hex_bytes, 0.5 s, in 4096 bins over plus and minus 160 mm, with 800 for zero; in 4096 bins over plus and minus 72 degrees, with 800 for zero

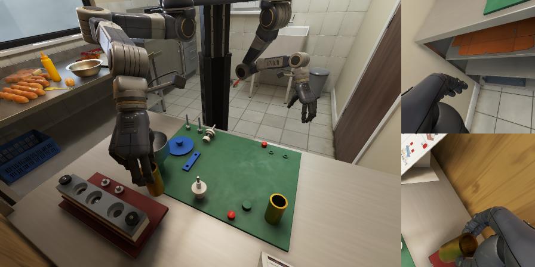R -135 317 270, 0 100 0, 5 0 -100, 32, tips 15 24 124, 23 71 125, 6 71 125, -10 43 56, -22 42 51. L 433 488 734, -2 100 9, -26 -9 96, 96, tips 15 12 123, 21 -106 124, 4 -106 125, -13 -107 122, -28 -104 102. Base. Camera 1321, -3 63 78, 100 6 0

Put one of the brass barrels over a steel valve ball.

21B7B178C7EF7FC7FFD128008008008008008008008008008008008008008008008048007FF800800800000800800800800800800800800800800800800800800800800800800
